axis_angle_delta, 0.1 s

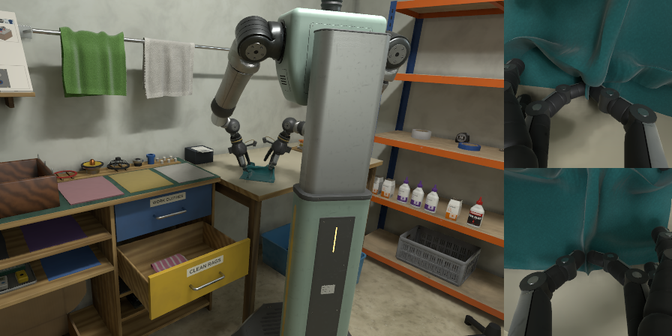R 559 13 805, 17 30 -94, 98 -18 12, 0, tips 0 -12 144, 23 78 145, 0 6 144, -23 78 145. L 607 134 777, 1 -33 -94, -98 16 -7, 0, tips 0 10 142, 23 -77 145, 0 -8 144, -23 -78 145. Base. Camera -1021 465 1286, 93 -21 -29, -20 -98 6

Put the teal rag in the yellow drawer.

right position: 0.0 0.0 0.0; gripper: 0.0; thumb: 0.0 0.7 -0.3; index: 0.0 -0.1 0.0; middle: 0.0 -0.6 -0.2; ring: 0.0 -0.1 0.0
left position: -0.1 0.1 -0.2; rotation: 0.51 0.86 0.08 0.2; gripper: 0.0; thumb: 0.0 -1.0 -0.4; index: 0.0 -0.1 0.0; middle: 0.0 1.9 -0.9; ring: 0.0 0.0 0.0
base: 0.0 0.0 0.0
